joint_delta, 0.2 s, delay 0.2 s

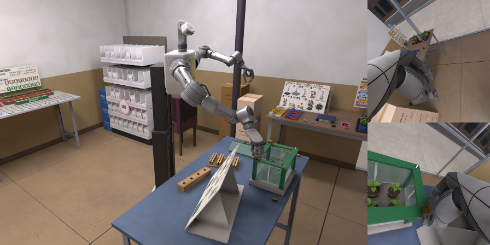R joints 43 78 -78 113 32 -74 123, 563 -496 185, 0 0 -100, 54 -84 0, 17, tips 15 27 134, 17 74 136, 7 47 79, -11 43 70. L joints 5 94 -14 133 53 -62 67, 523 457 385, 0 0 -100, -98 -19 0, 18, tips 16 -34 134, 26 -68 135, 7 -68 135, -11 -44 71. Torso joints 899. Base. Camera 441 -1721 851, -21 91 -37, 98 21 -2

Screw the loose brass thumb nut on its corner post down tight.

R496498500496496504502492t501505500i500491500m500500501r500500500 L500500500500500500500501t500500500m500500500r500500500 B500500500
